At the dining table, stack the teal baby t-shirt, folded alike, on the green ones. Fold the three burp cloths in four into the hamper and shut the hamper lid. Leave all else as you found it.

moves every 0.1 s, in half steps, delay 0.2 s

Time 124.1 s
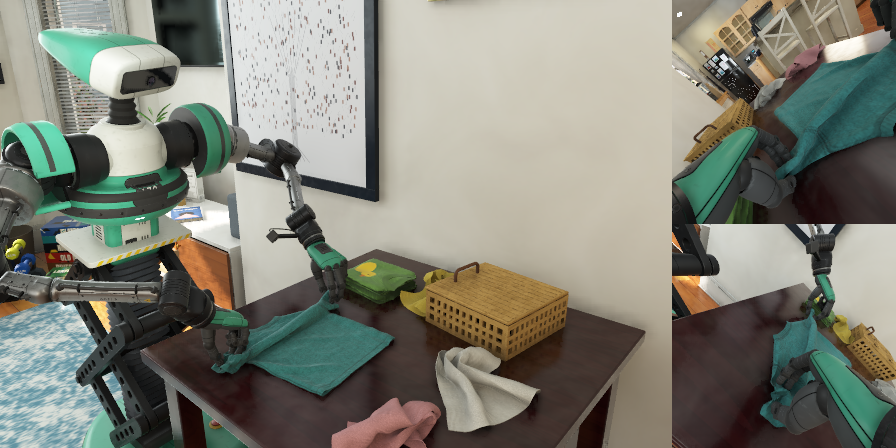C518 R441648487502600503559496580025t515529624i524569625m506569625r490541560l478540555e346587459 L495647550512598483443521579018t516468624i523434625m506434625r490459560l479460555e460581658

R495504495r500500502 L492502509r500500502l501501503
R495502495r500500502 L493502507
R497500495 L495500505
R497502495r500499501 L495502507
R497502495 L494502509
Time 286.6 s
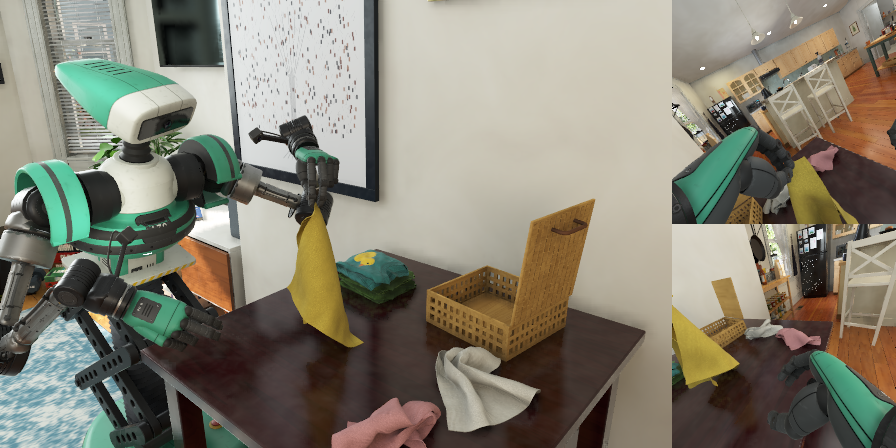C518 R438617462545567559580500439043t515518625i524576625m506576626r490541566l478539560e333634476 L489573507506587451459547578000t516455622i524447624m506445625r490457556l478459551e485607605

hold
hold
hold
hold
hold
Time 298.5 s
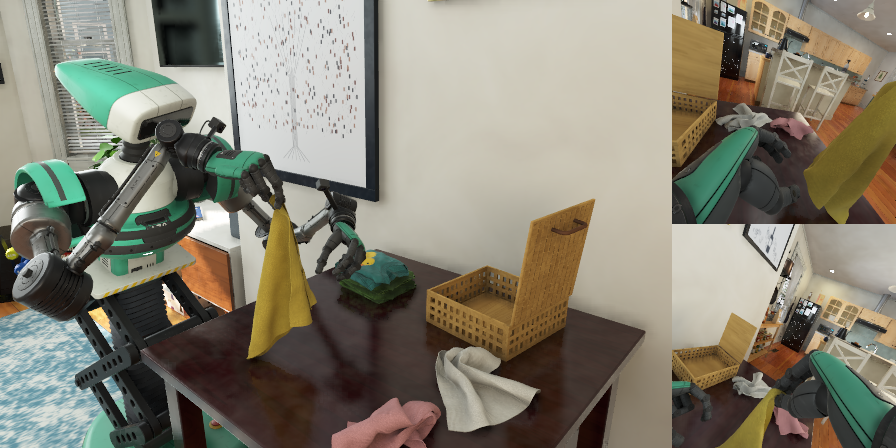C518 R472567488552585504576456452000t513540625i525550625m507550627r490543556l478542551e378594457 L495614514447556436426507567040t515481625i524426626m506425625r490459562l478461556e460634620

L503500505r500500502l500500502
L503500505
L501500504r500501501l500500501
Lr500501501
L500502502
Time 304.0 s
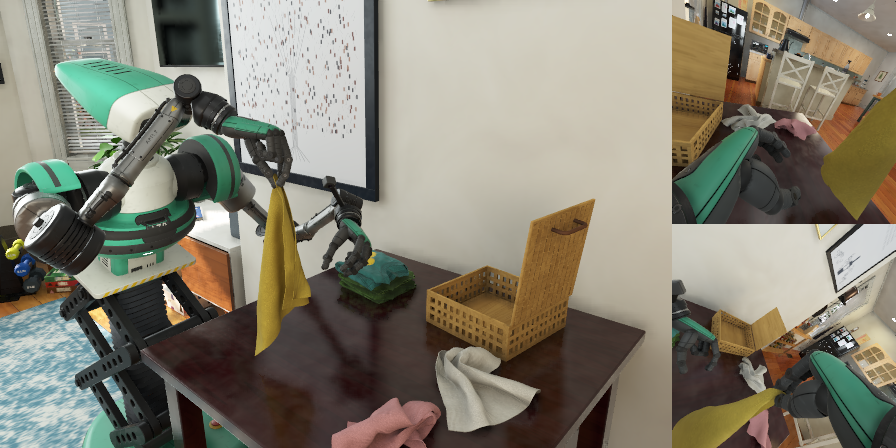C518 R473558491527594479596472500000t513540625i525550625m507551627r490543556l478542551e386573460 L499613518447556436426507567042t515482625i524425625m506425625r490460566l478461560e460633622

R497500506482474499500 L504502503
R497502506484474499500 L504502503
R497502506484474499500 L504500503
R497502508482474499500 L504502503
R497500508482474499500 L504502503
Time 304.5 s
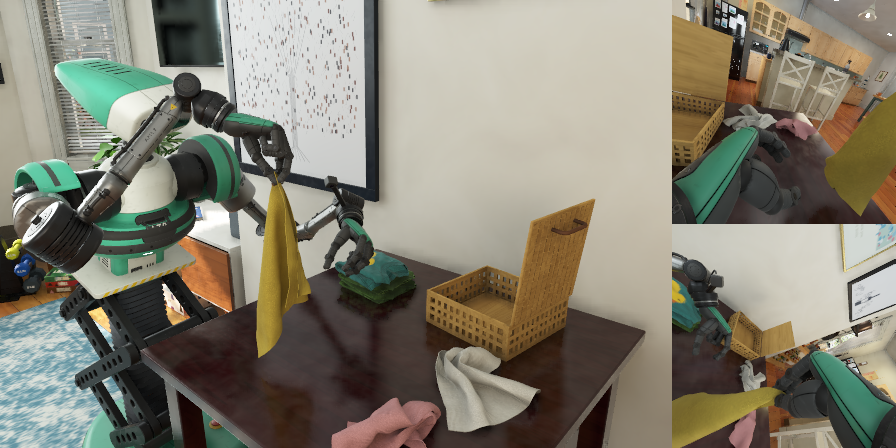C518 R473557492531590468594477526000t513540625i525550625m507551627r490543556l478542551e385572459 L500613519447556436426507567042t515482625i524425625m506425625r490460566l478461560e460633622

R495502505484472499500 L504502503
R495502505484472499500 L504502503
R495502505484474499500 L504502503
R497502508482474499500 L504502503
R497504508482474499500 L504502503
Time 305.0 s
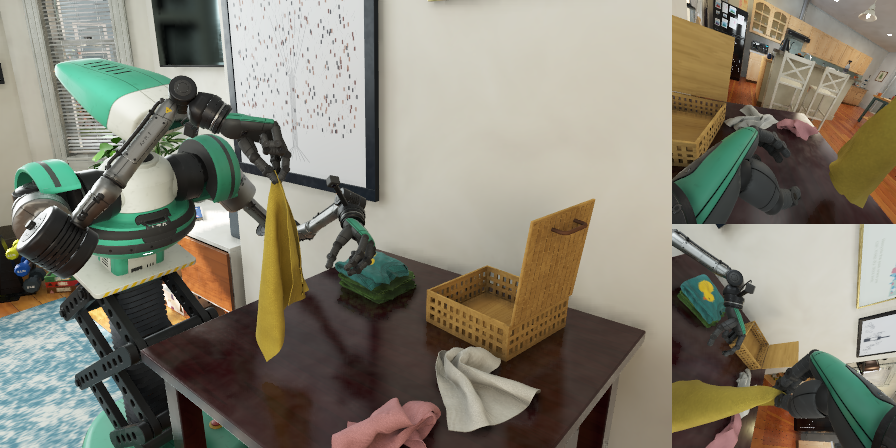C518 R472556494542583463582483555000t513540625i525550625m507551627r490543556l478542551e383574458 L501613519447556436426507567042t515482625i524425625m506425625r490460566l478461560e460633622

R497504506484474499500 L504502503
R495502503484474499500 L504502503
R495502503484474499500 L504502501500502500500
R497502506486472499500 L504502501500504502500
R497502504490470498500 L504502501500508502500
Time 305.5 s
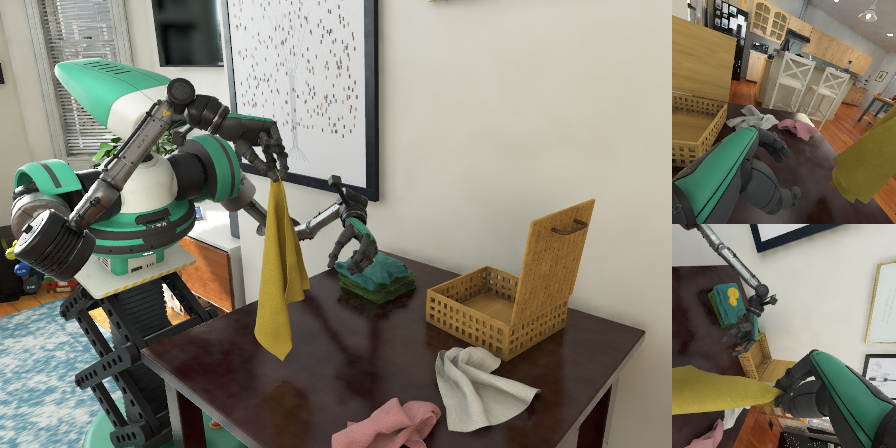C518 R472556495552576461566493575000t513540625i525550625m507551627r490543556l478542551e382575457 L503613520447556436426507567042t515482625i524425625m506425625r490460566l478461560e461633622

R497504504492470499500 L504500501500510502500
R498504502492470499500 L504500501500510502500
R497502504492470499500 L504502501500510502500
R497502504492470499500 L504502501500510502500
R497502504492470499500 L504504501502510502500
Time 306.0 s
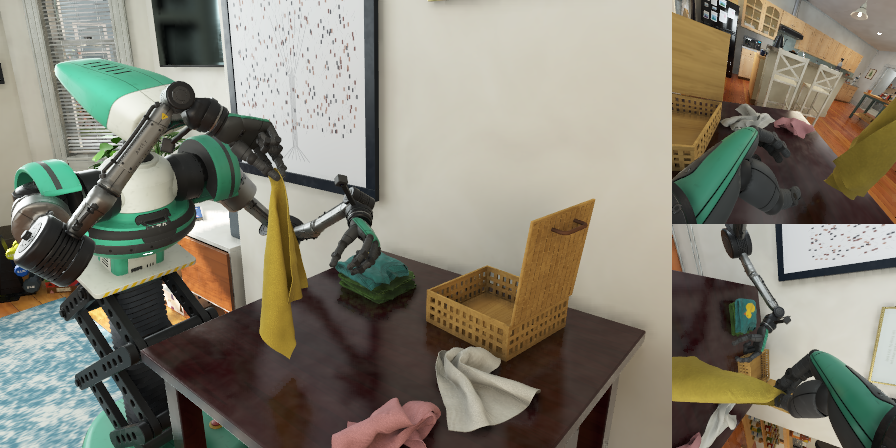C518 R471556496562572469545500589000t513540625i525550625m507551627r490543556l478542551e382578457 L503613520442555440431506572042t515482625i524425625m506425625r490460566l478461560e463631620

R498504502492470499500 L504502501500510502500
R498502502492470499500 L504502501500510502500
R500502502492468499500 L504502501500510502500
R499502504492470499500 L504502501500510502500
R500502502494472499500e509492506 L504502499500508502500
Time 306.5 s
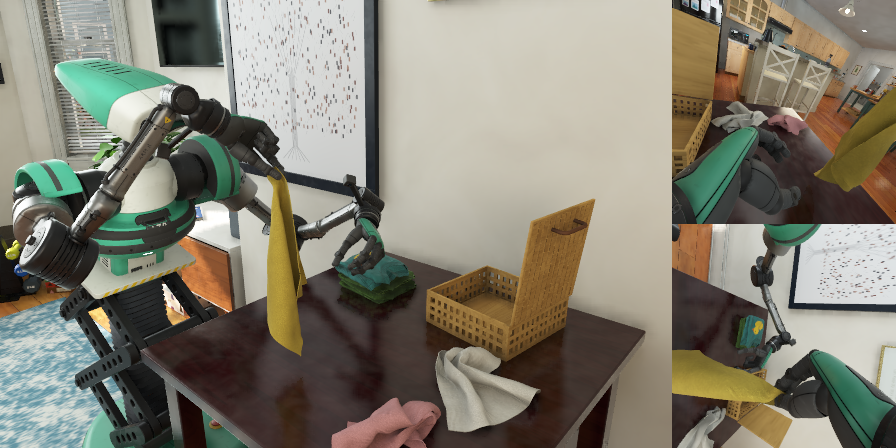C518 R471556498571568484515507599000t513540625i525550625m507551627r490543556l478542551e383579458 L505613521435554446438505579042t515482625i524425625m506425625r490460566l478461560e466630617

R498502502494476499500 L502502500502508500500
R498502502494480499500 L502502500502506500500
R500502502496484499500 L502502500500506500500
hold
hold
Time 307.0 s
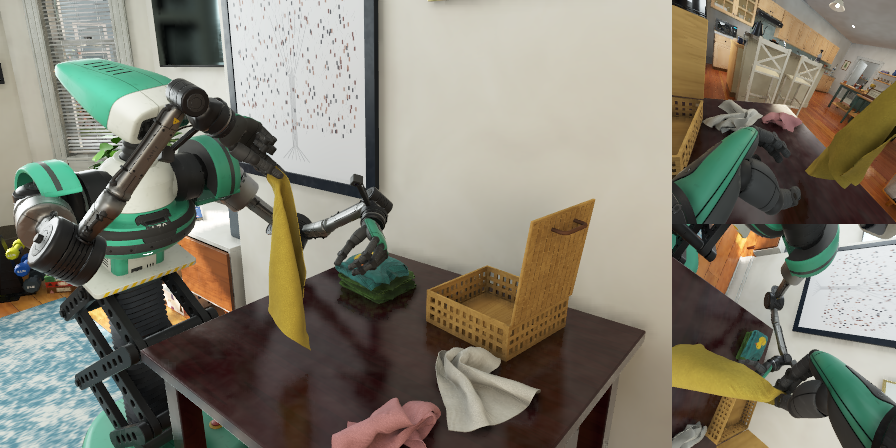C518 R471556499575567498490513599000t513540625i525549625m507551627r490543556l478542551e386578460 L505613521430553452445503583042t515482625i524425625m506425625r490460566l478461560e469628615

hold
hold
hold
hold
hold
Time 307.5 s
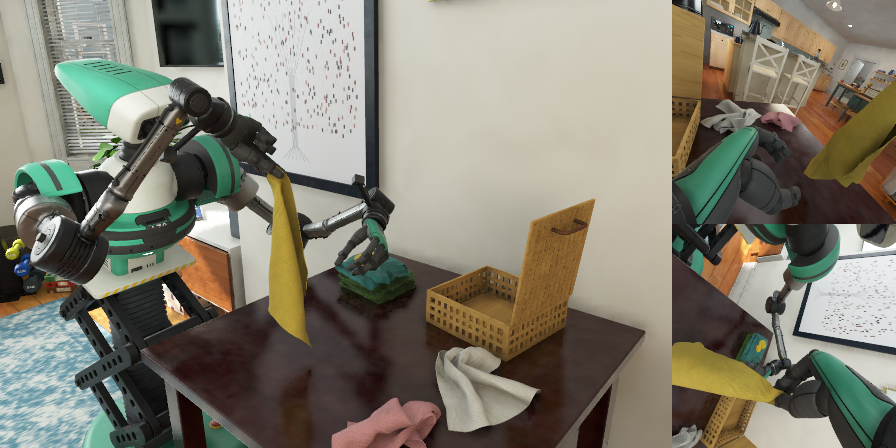C518 R471556499575566501487514598000t513540625i525549625m507551627r490543556l478542551e386578460 L506613521430553453446504584042t515482625i524425625m506425625r490460566l478461560e469628614

hold
hold
hold
hold
hold
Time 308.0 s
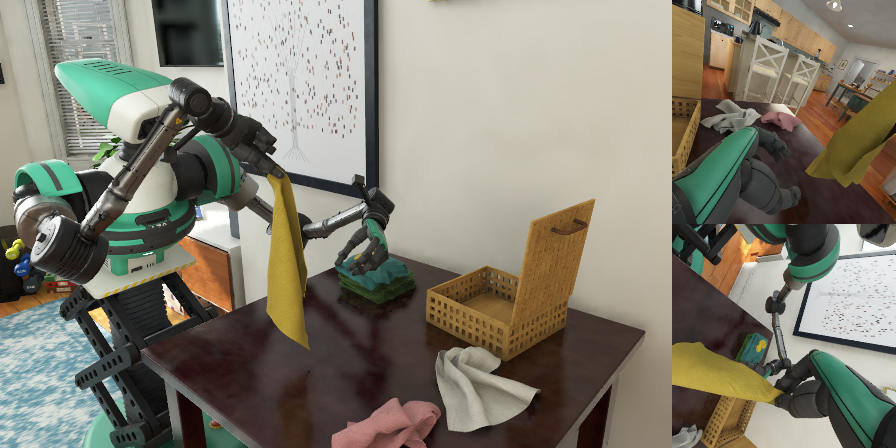C518 R471556499575566500487514598000t513540625i525549625m507551627r490543556l478542551e386578460 L506613521430553453446504584042t515482625i524425625m506425625r490460566l478461560e469628614

hold
hold
hold
hold
R498502502498496500500 L498502500500502500500
R495502503496490497500 L498500498500504500500
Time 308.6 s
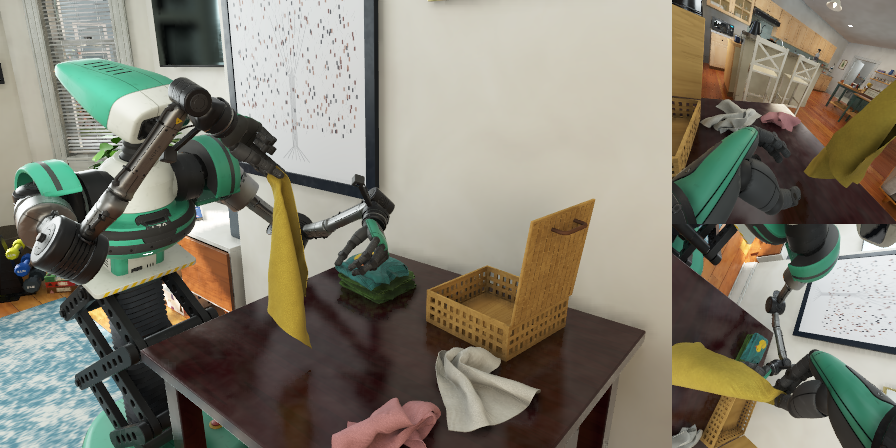C518 R471556499575566500487514598000t513540625i525549625m507551627r490543556l478542551e386578460 L506613521430553453446504584042t515482625i524425625m506425625r490460566l478461560e469628614

R495502505496486497500 L496500497500506502500
R495502505494484499500 L494502497498508502500
R495502505494480499500 L495500495498510500500
R493502505494478497500 L495498495498510500500
R493504505492478497500 L493500495500510500500
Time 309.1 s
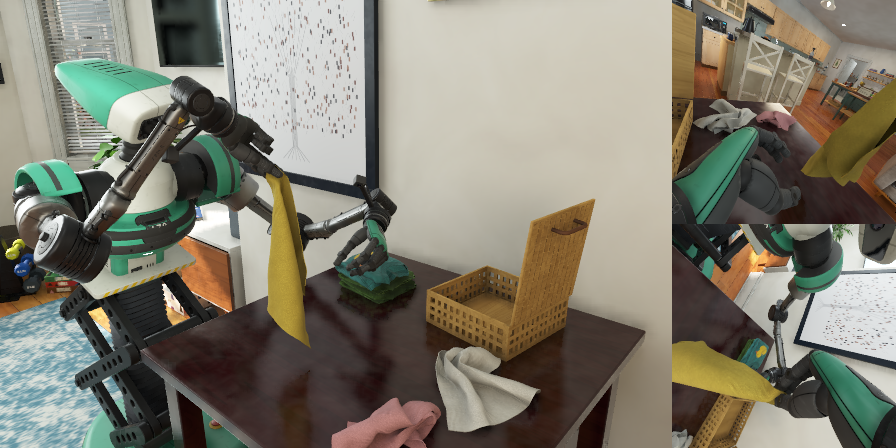C518 R470556500575566506478517596000t513540625i525549625m507551626r490543556l478542551e387578461 L505613520427552455450504586042t515482625i524425625m506425625r490460566l478461560e470627613

R493504507492478497500 L493500495500510500500
R495502507494478497500 L495500495498512500500
R495502507494478497500 L495500495498512500500
R493504507492478497500e500478500 L493500495498510502500
R493504507492478497500e493470495 L493500495498510502500
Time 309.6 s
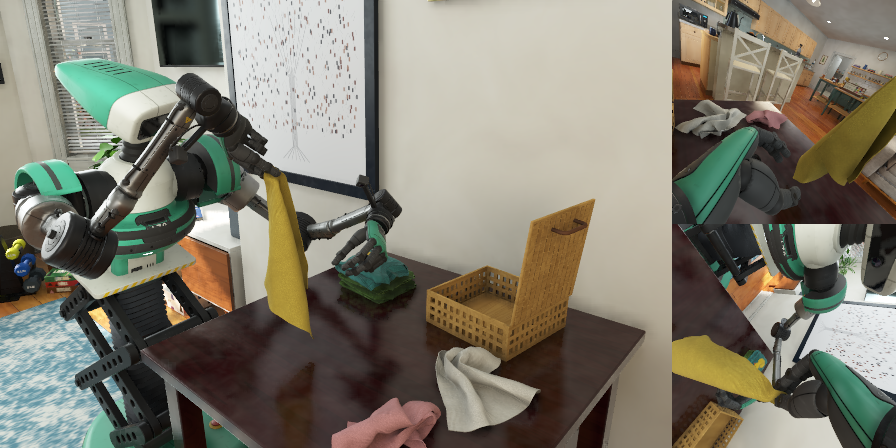C518 R469557502575564518459523588000t513540625i525549625m507551626r490543556l478542551e390577463 L503612519423552462459505591042t515482625i524425625m506425625r490460566l478461560e472626609

R493502507492478499500e500476502 L493498495500510500500
R493502507494478499500e503476505 L493500495500510500500
R495504507494478497500e502476502 L495500495498510500500
R495502505494478497500e503478505 L493500495498512500500
R495504505492478497500e503476505 L493500493498512500500
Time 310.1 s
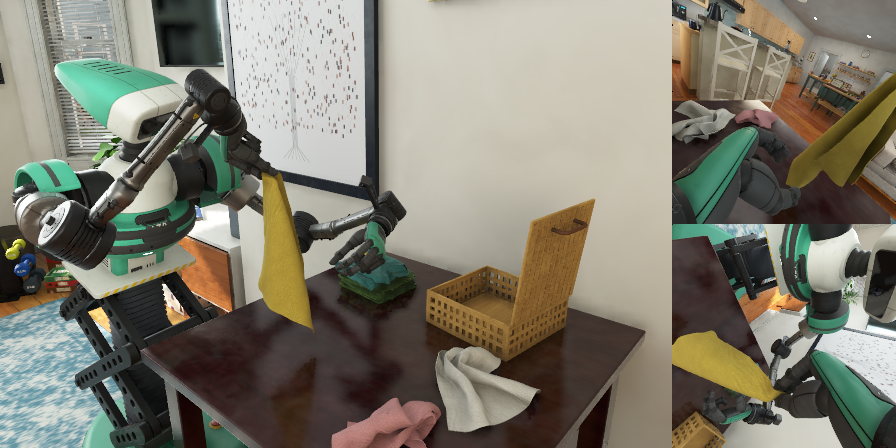C518 R467557504571563530441531575000t513540625i525549625m507551626r490543556l478542551e390573463 L501612518419551470469506595042t515482625i524425625m506425625r490460566l478461560e474624605

R495502507492478497500e501470504 L493498495498510500500
R493502507494478497500e505478507 L493500495500510502500
R493500507494478497500e506478509 L493500495500510502500
R495502507492478497500e501470506 L493500495498510500500
R495504507492478499500e497464506 L493500495498510500500
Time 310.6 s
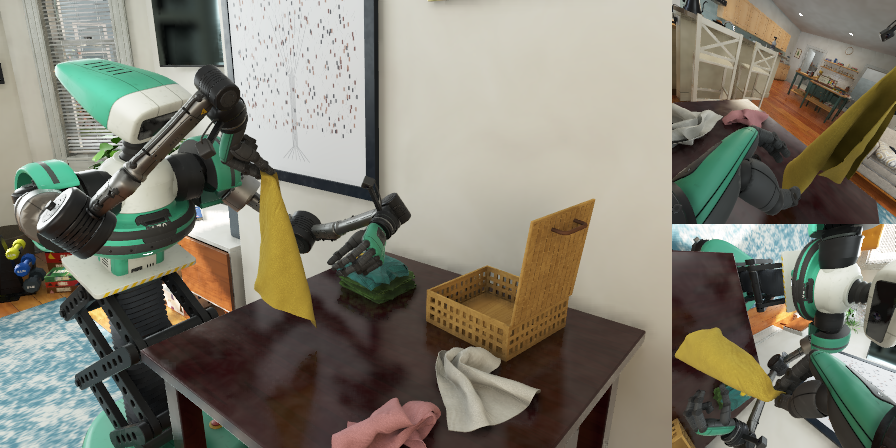C518 R465557506566563541428537559000t513540625i525549625m507550626r490543556l478542551e390568463 L499611517416550478479507598042t515482625i524425625m506425625r490460566l478461560e475623601

R495504505494480499500e501468508 L495500495500510500500
R495500505494482497500e499472508 L495498495498510500500
R495502507496486497500 L494500497498508500500
R497504504496490499500e501482506 L496502497500504500500
R500502502498494500500 L498502498500502500500
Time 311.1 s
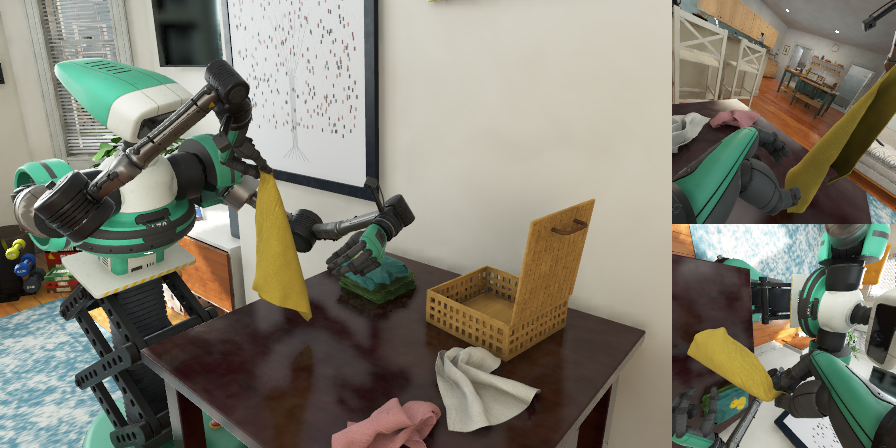C518 R464557508559564549420541543000t513540625i525549625m507550626r490543556l478542551e390560465 L498611515415550485488508599042t515482625i524425625m506425625r490460566l478461560e477620597

hold
hold
hold
hold
hold
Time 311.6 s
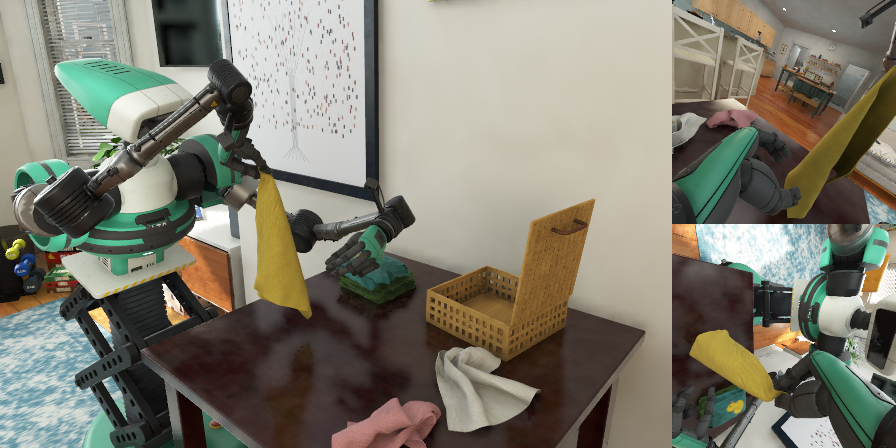C518 R464557509557564551418542539000t513540625i525549625m507550626r490543556l478542551e390559465 L497611515414550487490509599042t515482625i524425625m506425625r490460566l478461560e477620596

hold
hold
hold
hold
hold
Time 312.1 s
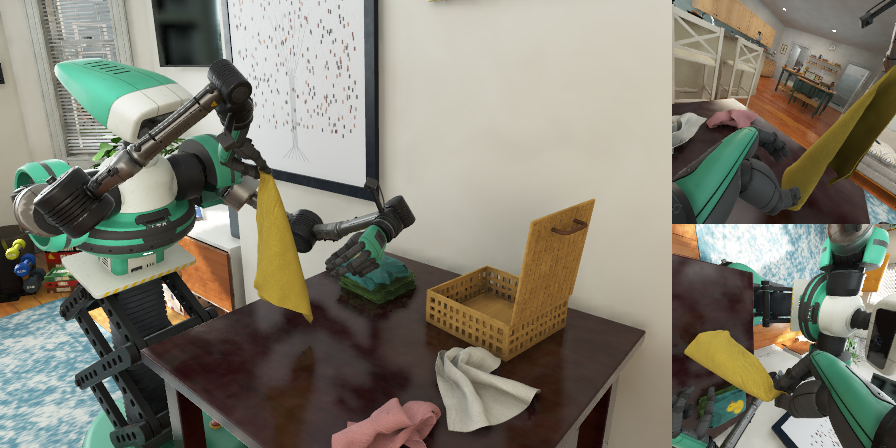C518 R464557509557564551418542539000t513540625i525549625m507550626r490543556l478542551e390559465 L497611515414550487490509599042t515482625i524425625m506425625r490460566l478461560e477620596

hold
hold
hold
hold
hold
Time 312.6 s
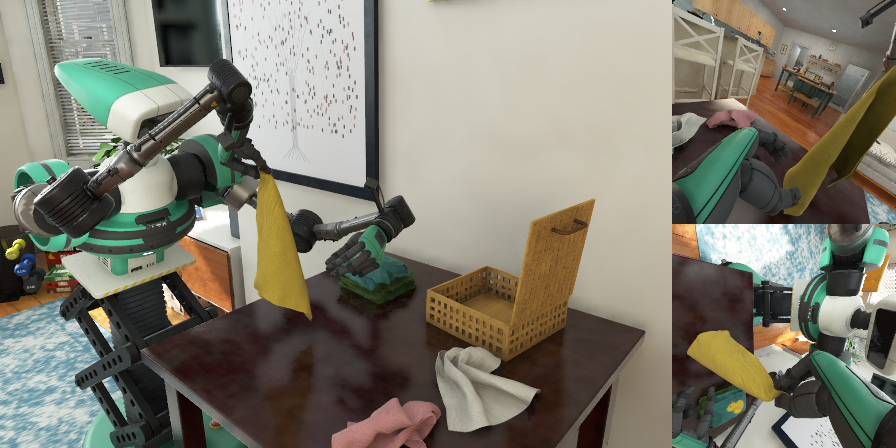C518 R464557509557564551418542539000t513540625i525549625m507550626r490543556l478542551e390559465 L497611515414550487490509599042t515482625i524425625m506425625r490460566l478461560e477620596

hold
hold
hold
hold
hold
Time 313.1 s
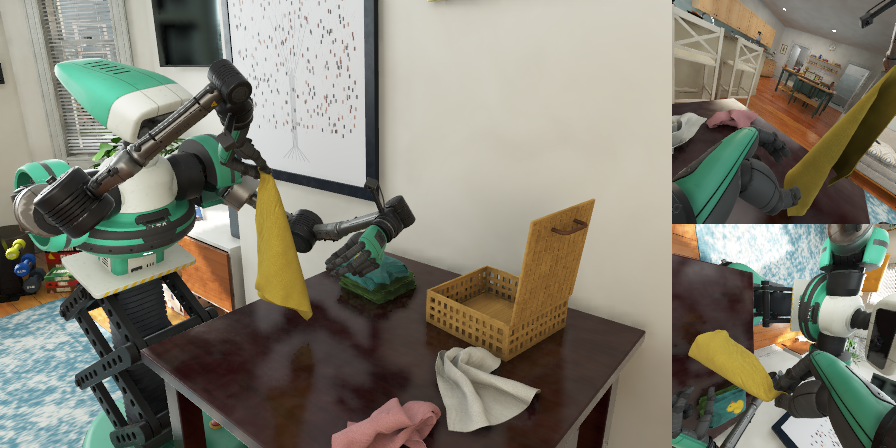C518 R464557509557564551418542539000t513540625i525549625m507550626r490543556l478542551e390559465 L497611515414550487490509599042t515482625i524425625m506425625r490460566l478461560e477620596

hold
hold
hold
hold
hold
hold
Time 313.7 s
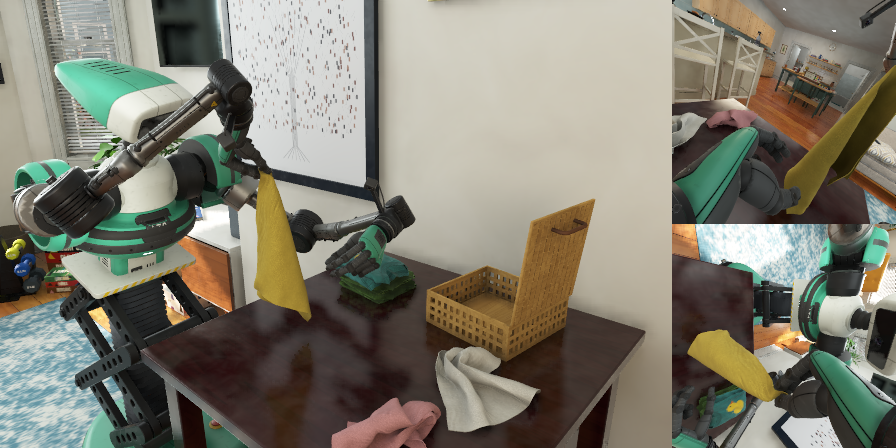C518 R464557509557564551418542539000t513540625i525549625m507550626r490543556l478542551e390559465 L497611515414550487490509599042t515482625i524425625m506425625r490460566l478461560e477620596

hold
hold
hold
L493500503500498500500t500496500i500502500m500503500
L485500505502494502500t500496499i500501500m500501500
